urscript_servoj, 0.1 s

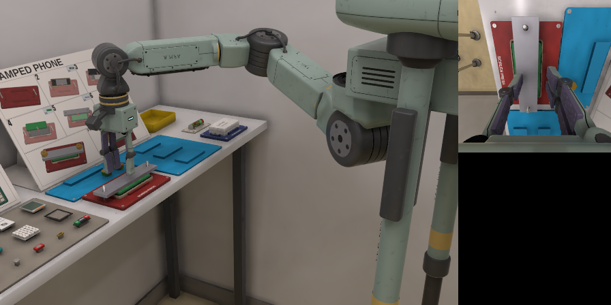R joints 28 106 -90 92 -74 90 -37, 739 172 879, 0 0 -100, 98 18 0, 40. Torso joints 597. Base. Camera -131 837 1332, 59 -72 -37, -78 -63 -2
servoj([0.4957, 1.8506, -1.5631, 1.6011, -1.2940, 1.5728, -0.6436])
rq_move(170)
set_torso([0.597])
set_base([0.000, 0.000, 0.0000])

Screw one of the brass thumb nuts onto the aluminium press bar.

servoj([0.4517, 1.8399, -1.5795, 1.4587, -1.3057, 1.5957, -0.7405])
rq_move(171)
